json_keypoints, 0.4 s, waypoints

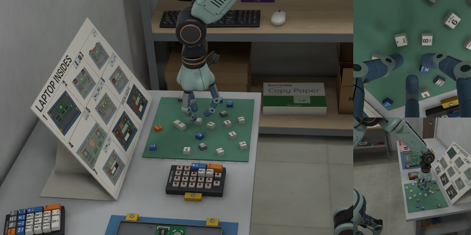R 505 9 60, 0 -1 -100, -51 86 -1, 26, tips 0 -21 146, 18 11 146, -18 11 147. Base. Camera 338 1250 960, 14 -80 -59, -99 -12 -8
{"arm": {"points": [504.9, 10.3, 180.2, 516.9, -10.8, 60.4, 493.2, 28.8, 60.0], "thumb": [0.0, -21.3, 146.4], "index": [18.1, 10.6, 146.3], "middle": [-18.2, 10.6, 146.6]}, "base": [0.0, 0.0, 0.000]}

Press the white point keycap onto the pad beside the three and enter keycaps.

{"arm": {"points": [510.8, -18.8, 153.4, 521.5, -39.4, 33.3, 498.8, 2.0, 33.5], "thumb": [0.0, -21.6, 146.2], "index": [17.8, 11.0, 146.4], "middle": [-18.0, 11.1, 145.9]}, "base": [0.7, 0.5, -0.001]}
